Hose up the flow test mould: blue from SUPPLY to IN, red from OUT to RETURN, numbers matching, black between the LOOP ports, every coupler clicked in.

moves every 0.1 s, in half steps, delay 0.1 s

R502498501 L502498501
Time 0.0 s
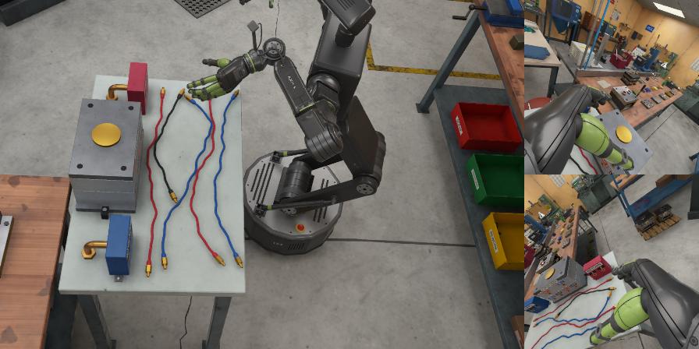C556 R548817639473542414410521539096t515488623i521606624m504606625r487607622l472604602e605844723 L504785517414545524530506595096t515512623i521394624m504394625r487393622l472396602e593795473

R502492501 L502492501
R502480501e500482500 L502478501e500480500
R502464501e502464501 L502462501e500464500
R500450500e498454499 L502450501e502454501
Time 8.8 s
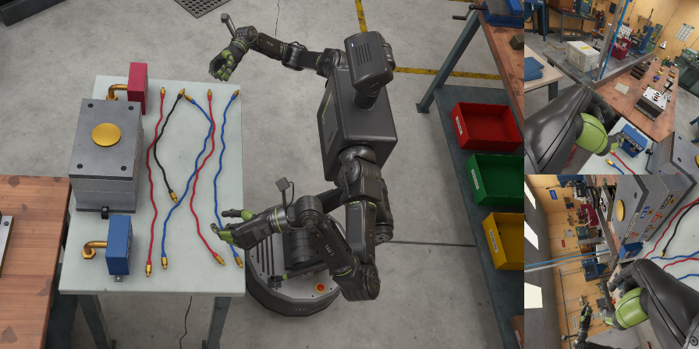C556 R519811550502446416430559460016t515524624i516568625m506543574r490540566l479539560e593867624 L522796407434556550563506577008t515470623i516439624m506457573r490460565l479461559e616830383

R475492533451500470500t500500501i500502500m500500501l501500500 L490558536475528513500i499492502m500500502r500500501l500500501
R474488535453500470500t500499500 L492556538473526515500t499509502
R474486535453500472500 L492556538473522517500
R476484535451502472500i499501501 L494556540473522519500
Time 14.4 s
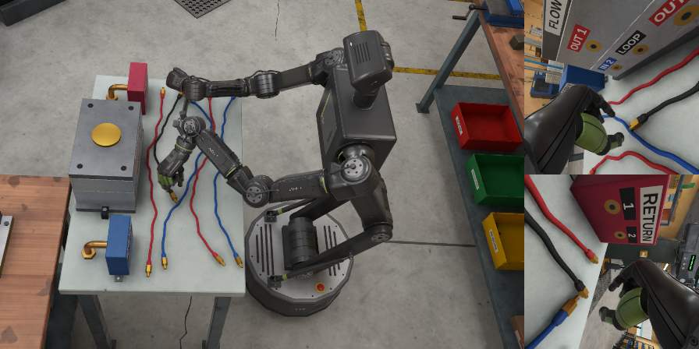C556 R487892601524571566406500534017t515524624i515570626m506543574r490540566l479539560e567871592 L488887486522591464586500552017t515476625i515431626m506457575r490460566l479461559e556857466

R505542512 L502520498502506500500e500502492
R504536502 L502522498e500502492
R502526498 L502522498500504500500e500500492
R502514498 L502520498500504500500
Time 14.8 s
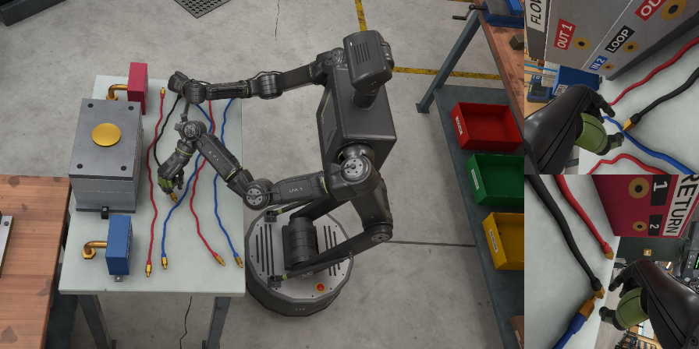C556 R487901604525572565406501535017t515524624i515570626m506543574r490540566l479539560e569873592 L487892486521591464587499549017t515476625i515431626m506457575r490460566l479461559e557858464

R500502498 L502518498
R498498492 L502518500502502502500
R495496482 L502516500
R495496478 L502512498
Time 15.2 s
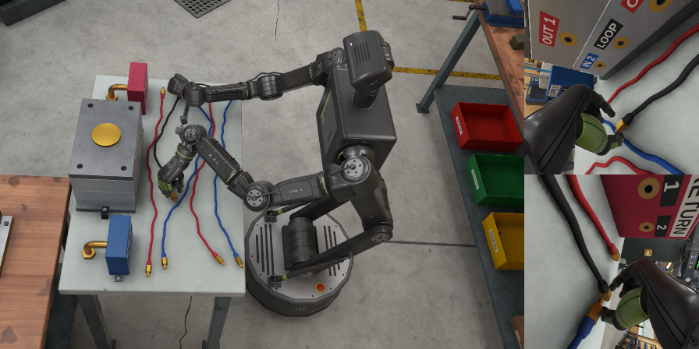C556 R487902603525572565406501535017t515524624i515570626m506543574r490540566l479539560e568873591 L487897486520591464588499547017t515476625i515431626m506457575r490460566l479461559e558859464

R495496478 L504512496
R495498480 L504510498
R495496484 L502508498
R499498488 L502506498
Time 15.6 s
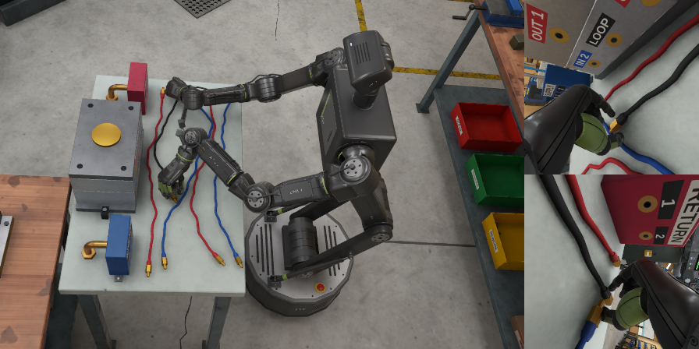C556 R485902598525572565406501535017t515524624i515570626m506543574r490540566l479539560e566872587 L487900486520591464588499547017t515476625i515431626m506457575r490460566l479461559e558860464

R500500490 L502506498
hold
hold
Rt501500501 Lt501500500
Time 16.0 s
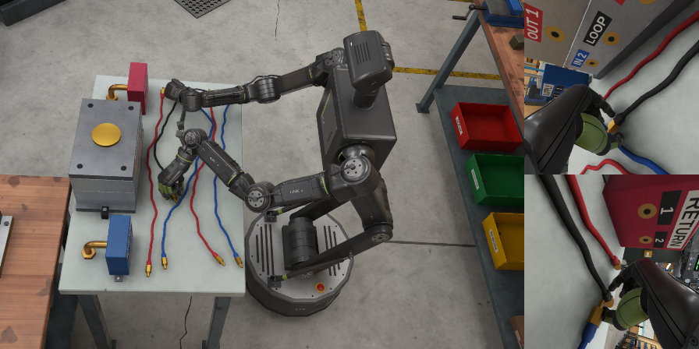C556 R485902597525572565406501535018t514524625i515570626m506543574r490540566l479539560e566872587 L487901486519591464588500547017t514476624i515431626m506457575r490460566l479461559e559860464

hold
Li500499500
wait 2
R502498502
R504496504t501504499i500496499 L502502498t501498500i500502500
Rt501509498i501492498m500500499r500500499l500500499 Lt501488498i501511498m500500498r500500499l500500499
Rt501512497i501488497m500500497r500500497l500500497 Lt502479494i503519494m500500497r500500497l501500497
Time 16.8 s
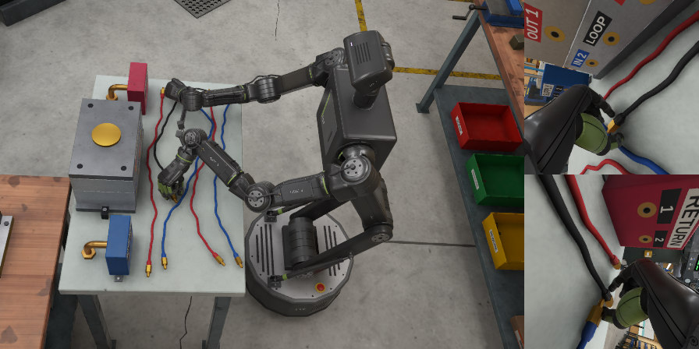C556 R485902598525572565406501535012t515528624i515566625m506543574r490540566l479539559e566872587 L487901486519591464588500547013t514473624i515434625m506457574r490460566l479461559e558860464

Rt501513497i502487497m500500497 Lt503477493i504521493m500500497
Rt501515496i502486496m500500497r500500497l500500497 Lt503476490i504524490m500500497r500500497l501500497
Rt503522492i504480492m500500497r500500497 Lt504468485i505531484m500500497r500500497
Rt503522491i504479491m500500497r500500497l501501498 L504502500500502498500m500500497r500500497l500500498
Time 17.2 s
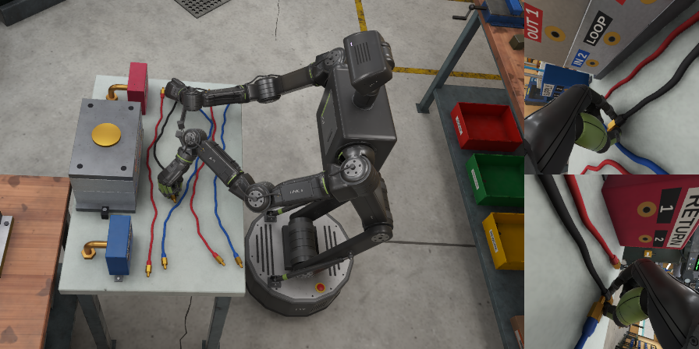C556 R485902598525572565406501535003t515534623i517561624m507543569r490540562l479539556e566872587 L487900486519591464588500547002t513466622i520441624m506457570r490460562l479461556e558860464

Rt503525490i504475490m500500497r500500497l501501498 L504504500500504498500t507470486i502529485m500500497r500500497l500500498
Rt504527488i503472487m500500497r500500497l500501498 L504504500498508498500t508475490i502524489m500500497r500500497l500499498
Rt505530486i504470485m500500497r500501497l500500498 L504504500492512496500t508479492i502519492m500500497r500499498l500499498
Rt506532484i506470484m500500497l500500498 L504504500484516491500t509484495i502514495m500499498
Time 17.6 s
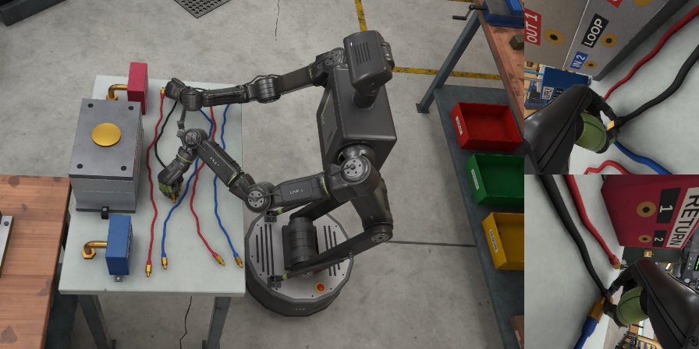C556 R485902598525572565406501535002t514535623i516560624m507543565r491540558l479540553e566872587 L487901486518590460591500542003t512466623i516441624m507456566r491460558l479460553e559860464

Ri506469483m500501498r499501499l500501498 L504504502482516491500t508485495i502513496r499498500l500499500e490484508
Rt506534483i507467482r499501499 L504506502482516493500e486480503
Rm500501499r499501499 L504506502480516493500i502514495m500500501l500500501e488480505
Rm500501499r500502499 L502506502480514493500t506483494i502516494r500500501e488480509
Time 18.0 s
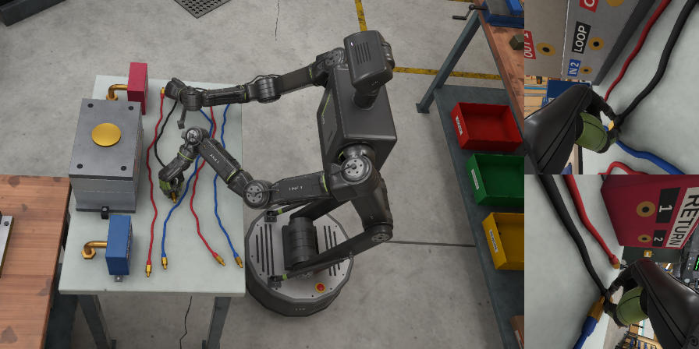C556 R485902598525572565406501535002t514535623i516560624m507544563r490541556l478541551e566872587 L487901486518582446595500531004t514467623i516440624m507456565r490458558l478459553e556856465

L502506502480514493500
L504506502482512493500t505481493i503517493e491484512
L504506500486510495500i503519492
L504504498490506498500t506478492i504522491r500499499e496488506
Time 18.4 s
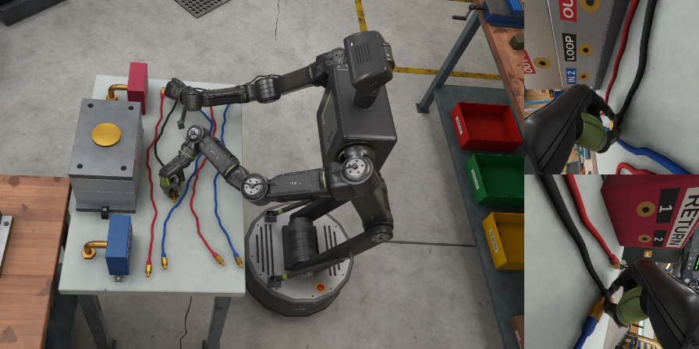C556 R485902598525572565406501535002t514535623i516560624m507545563r490543556l478541551e566872587 L487901486515573434597500523004t515467623i516440624m507456566r490459559l478459554e554853467

L504498498t505477492i504522491
L502490498t505476491i504523490l501500499e494486498
L502482498e490484494
L502478498t504476490i503525489m500500499e492484494
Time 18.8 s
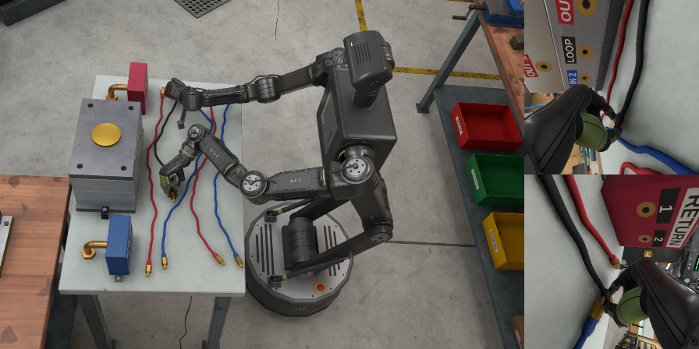C556 R485902598525572565406501535002t514535623i516560624m507545563r490543556l478541551e566872587 L487899486515572432598500522000t516463623i522442624m507456566r490458558l479459553e553850466

Le496490498
L504496498t502482492i500517492
Lt503482492i503517492r500500499
Lt500507504i498491504m500500503r500501502l500500502
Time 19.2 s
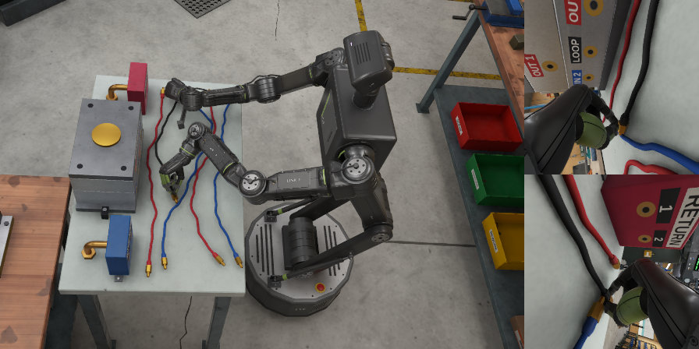C556 R485902598525572565406501535002t514535623i516560624m507545563r490543556l478541551e566872587 L488898486515572432598499522000t513458621i517449622m507456565r490458558l479459553e552849465

Lt502503503i499495503m500501509r500502508l500502507
Lt501501503i499497503
Rt507533483 Lt501497501i500502501
R502498498 Lt500496500i500505500
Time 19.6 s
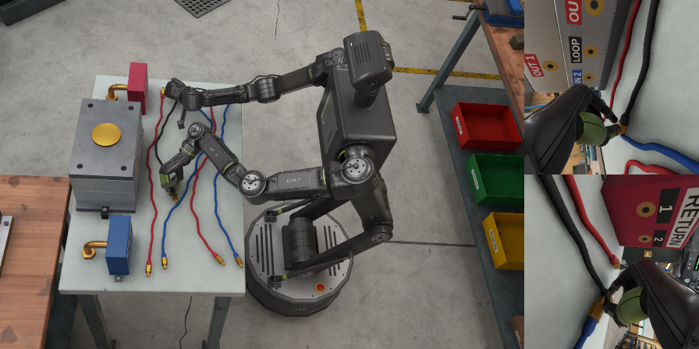C556 R485902598525572565406501535002t514535623i516560624m507545563r490543556l478541551e566872587 L488897486515572432598500522000t515460625i516444626m507457574r490460566l479461559e552849465

Lt501488496i502512496r500500499l500499499
Lt503474488i505526487m500500497r500500497l501499498
Lt505468483i507532482l501500497
Lt504474488i505525487m500500497r500500497l501500497
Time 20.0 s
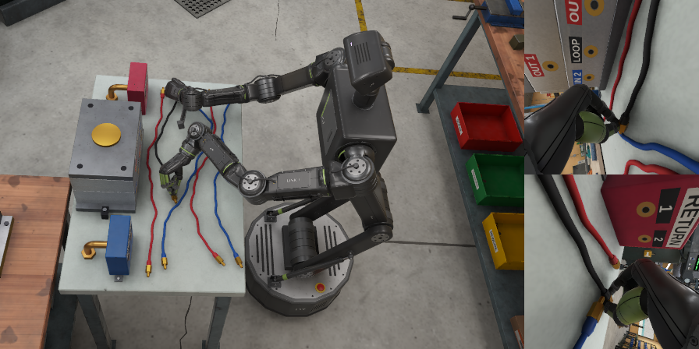C556 R485902598525572565406501535002t515535623i516560624m507545562r490543556l478541551e566872587 L487897486515572432598500522000t513456624i517449625m507457572r490460564l479461558e552849465

Lt504478490i504522489l500500499
Lt504493496i502508495m500500501r500500501l500500501
Lt502512500i499490499m500500503r500500502
Lt502519501i498483500m499500504r500500502l500500502
Lr500500502l500500502
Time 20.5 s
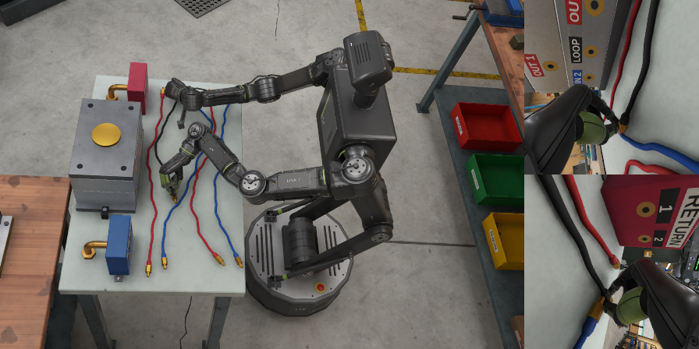C556 R485902598525572565406501535002t515535623i516560624m507545562r490543556l478541551e566872587 L487897486515572432598500522000t515461623i517444624m507457573r490460564l479461557e552849465

Lr500500502
Ll500500501
hold
hold
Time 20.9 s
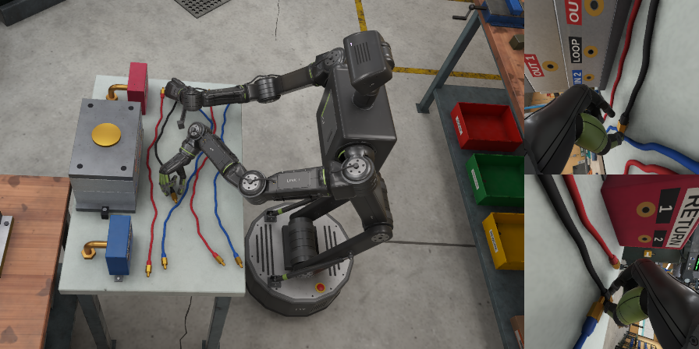C556 R485902598525572565406501535002t515535623i516560624m507545562r490543556l478541551e566872587 L488897486515572432598500522016t515475625i515431625m506457575r490460566l479461559e552849465

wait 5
L502490498
Rt508534483 L502470498
L502454500
L500446506
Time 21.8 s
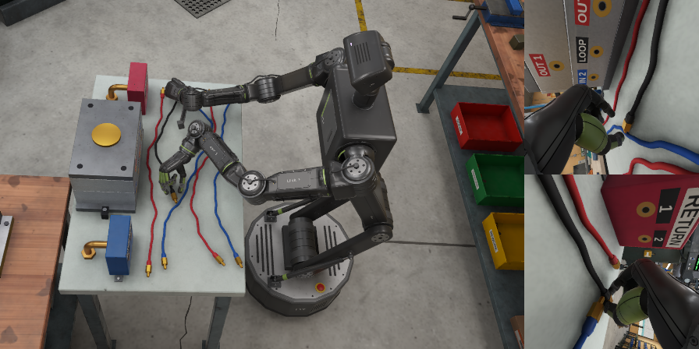C556 R485902598525572565406501535002t516535623i516559624m507545562r490543556l478541551e566872587 L488892486515572432598500522016t515475625i515431625m506457575r490460566l479461559e551847464

L500450508
L500460510e488468507
L500474508e488466507
L500486502e494482506
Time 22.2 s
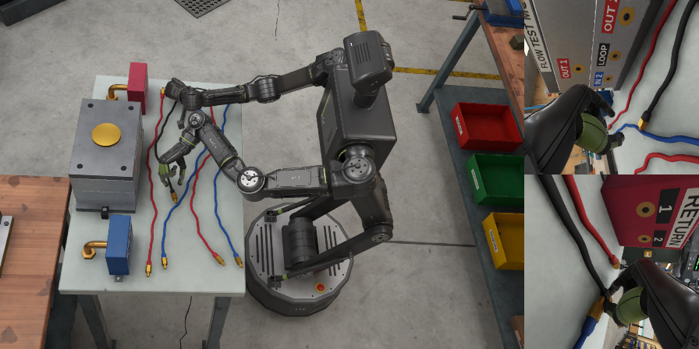C556 R485902598525572565406501535002t516535623i516559624m507545562r490543556l478541551e566872587 L487884489515572432598500521016t515475625i515431625m506457575r490460566l479461559e549841465

hold
L502498498
hold
L502502496504498502500
L504510494512494505500
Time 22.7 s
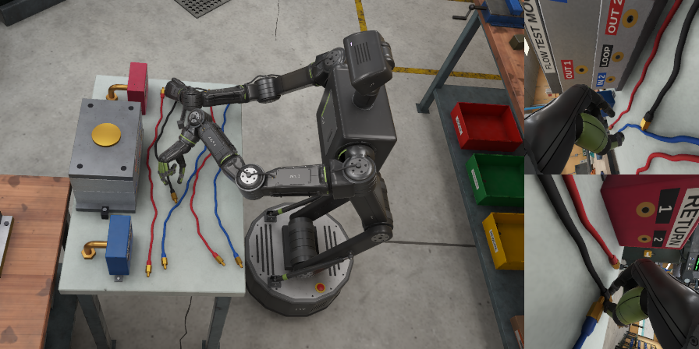C556 R485902598525572565406501535002t516535623i516559624m507545562r490543556l478541551e566872587 L487884489515573433598500522016t515475625i515431625m506457575r490460566l479461559e549841464

L505520488522492505500
L505528484528490507500
L505532482530488509500
L507536484530488509500
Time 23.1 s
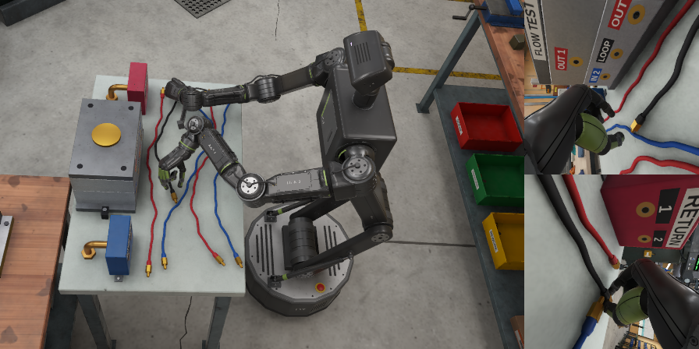C556 R485902598525572565406501535002t516535623i516559624m507545562r490543556l478541551e566872587 L488890487515584449596500529016t515475625i515431625m506457575r490460566l479461559e551845457

Rt506534483 L507538486526490507500
L504540492516494503500
L502536496506496500500
L502526498
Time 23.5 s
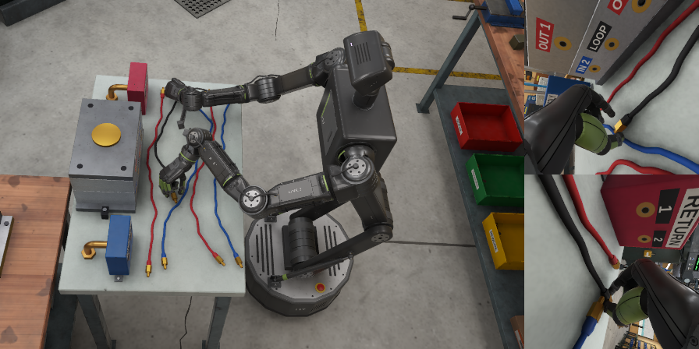C556 R485902598525571565406501535002t516535623i516559624m507545562r490543556l478541551e566872587 L488899485516591461594499534016t515475625i515431625m506457575r490460566l479461559e553851453

L502516500
hold
hold
Lt501497500i500502500
L502504498t501491498i501506499m500500499
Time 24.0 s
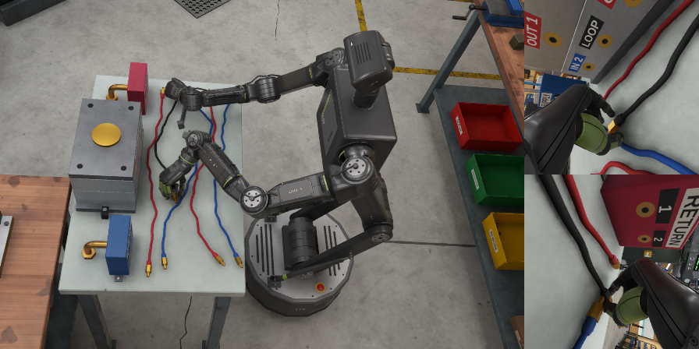C556 R485902598525572565406501535002t516535623i516559624m507545562r490543556l478541551e566872587 L488901486515591461594499535016t515476624i515431625m506457575r490460566l479461559e554851454

Lt502482495i502515496m500500497r500500497l500500498
L504504498t502478493i503521493l501500497
Lt502481493i503520493m500500497r500500497
Rt505533483 Lt504470486i506531485m500500497r500500497l501499497
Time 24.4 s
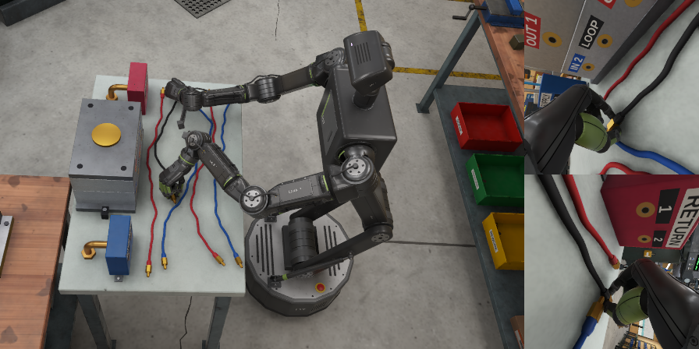C556 R485902598525571565406501535002t516535623i516559624m507545562r490543556l478541551e566872587 L488901485515591461594499535003t515465622i515437624m506457572r490460563l479461557e554852454

Lm500500497r500500497
L504502498500502500500t504470486i506532485m500500497r500500497l500500498
L504504498500506500500m500500497r500500497l500500498
L504504500492508498500m500500497l500500498
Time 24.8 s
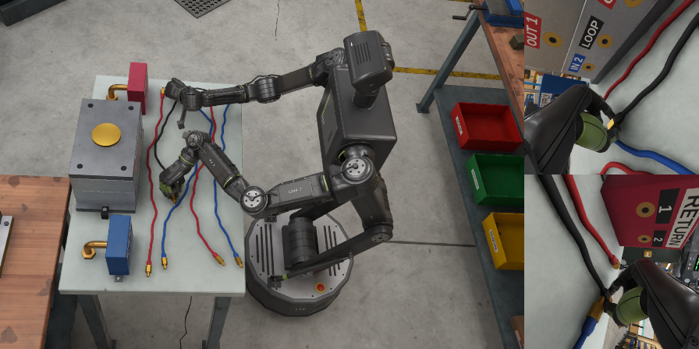C556 R485902598525572565406501535002t516535623i516559624m507545562r490543556l478541551e566872587 L488901486514591461594500534002t515464622i516438624m506457568r490460560l479460554e554852453

L504506500484510493500t505469485m500500497r500499498l500499498
L504508502480510493500
L504508502480510493500m500499498l500499499
L504508502480510493500i506531484r499499499l500499499
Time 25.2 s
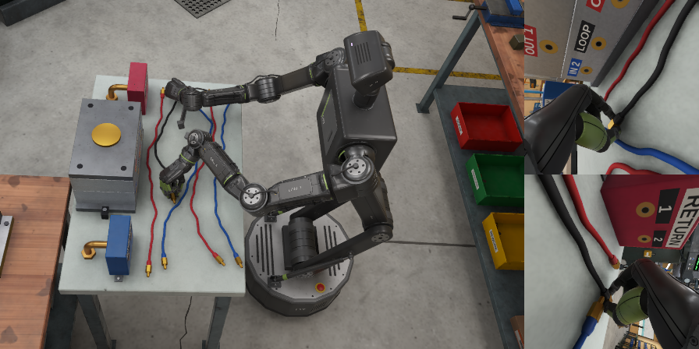C556 R485902598525572565406501535002t516535623i516559624m507545562r490543556l478541551e566872587 L488901486514585450596500527002t515464622i516438624m506457564r491459557l479459552e553851457

L504508502480510493500
L506508502480510495500
L506508500480510495500m500499499r500498499
L506508500482508495500
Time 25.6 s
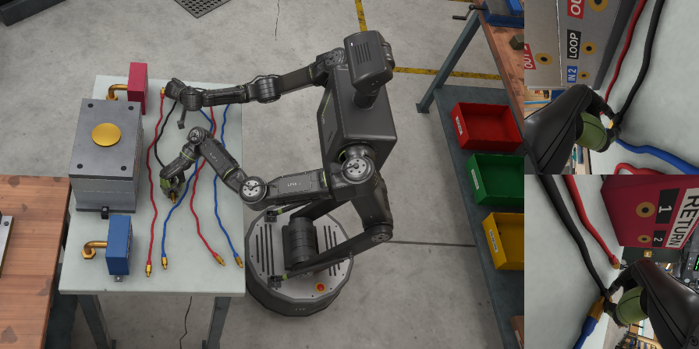C556 R485902598525572565406501535002t516535623i516559624m507545562r490543556l478541551e566872587 L488901486513577437598500521002t515464622i515438624m506456563r490458557l478458551e553850462

L504508500486506495500
L504502498
L504496498
L504486498
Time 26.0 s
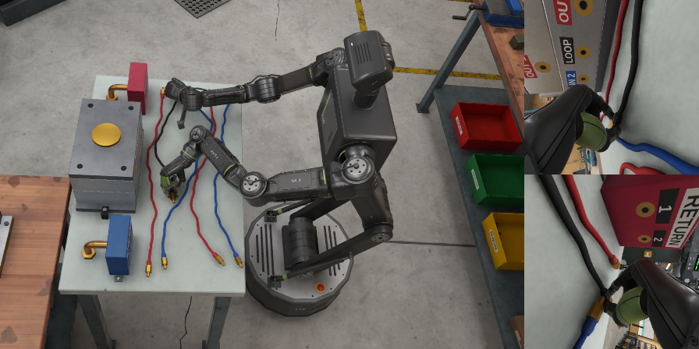C556 R485902598525572565406501535002t516535623i516559624m507545562r490543556l478541551e566872587 L488901486513572431598500518002t515464622i516438624m506455563r490457556l478458551e553850464

R502498500 L504478498t505468484i507534483e492486496
L504482498498500500500
Lt504476488i505525487
L502498498i505523488
